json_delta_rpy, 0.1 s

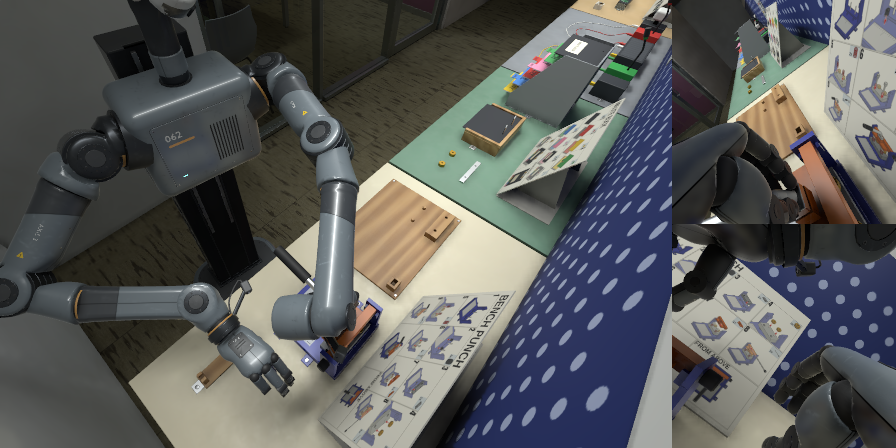R 610 -154 133, 50 8 -86, 85 13 50, 34, tips 17 21 124, 26 72 125, 6 72 124, -13 40 67. L 595 31 140, 2 5 -100, 23 -97 -4, 9, tips 15 -35 123, 25 -61 125, 6 -61 124, -14 -43 56. Base. Camera 787 -183 874, -44 40 -80, 64 77 4

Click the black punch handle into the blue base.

{"left": {"position": {"x": 0.8, "y": 0.2, "z": -1.0}, "rotation": {"roll": 0.5, "pitch": -0.2, "yaw": 0.1}, "grip": 0.00}}
